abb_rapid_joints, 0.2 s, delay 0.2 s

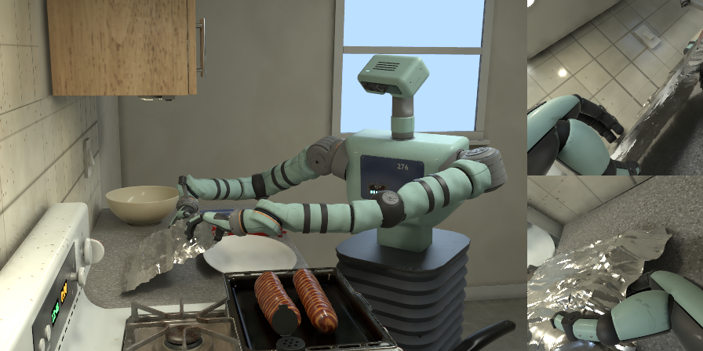R joints -8 60 23 97 121 -67 87, 442 -458 64, 40 90 -19, 63 -42 -65, 55, tips 55 5 96, 17 73 105, 3 74 105. L joints 86 -10 -45 31 110 -30 -43, 566 -302 108, 17 -59 -79, -29 74 -61, 33, tips 13 -15 104, 18 -61 105, 3 -61 105. Torso joints 256. Camera 1599 646 562, -79 -57 -20, -59 81 1
T_ROB_R: MoveAbsJ [-8.3,60.3,23.3,97.1,121.5,-67.3,87.3], vmax, fine, tool0;
T_ROB_R: g_MoveTo 55.4;
T_ROB_R: Set_thumb [54.9,5.4,96.1];
T_ROB_R: Set_index [17.3,73.3,105.3];
T_ROB_R: Set_middle [3.5,73.5,105.0];
T_ROB_L: MoveAbsJ [85.6,-9.8,-44.6,31.0,109.8,-30.2,-42.7], vmax, fine, tool0;
T_ROB_L: g_MoveTo 33.0;
T_ROB_L: Set_thumb [12.8,-15.3,104.0];
T_ROB_L: Set_index [17.8,-61.3,105.3];
T_ROB_L: Set_middle [3.4,-60.5,105.4];
Set_torso [256.4];

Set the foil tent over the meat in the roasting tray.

T_ROB_R: MoveAbsJ [-8.4,61.8,23.9,98.2,121.8,-67.2,89.0], vmax, fine, tool0;
T_ROB_R: g_MoveTo 55.9;
T_ROB_R: Set_thumb [52.2,4.4,97.0];
T_ROB_R: Set_index [18.7,72.2,105.3];
T_ROB_R: Set_middle [3.5,73.6,105.0];
T_ROB_L: MoveAbsJ [86.4,-8.2,-46.4,33.4,108.5,-30.3,-38.2], vmax, fine, tool0;
T_ROB_L: g_MoveTo 30.6;
T_ROB_L: Set_thumb [12.8,-16.3,104.0];
T_ROB_L: Set_index [17.8,-59.9,105.1];
T_ROB_L: Set_middle [3.4,-58.9,105.2];
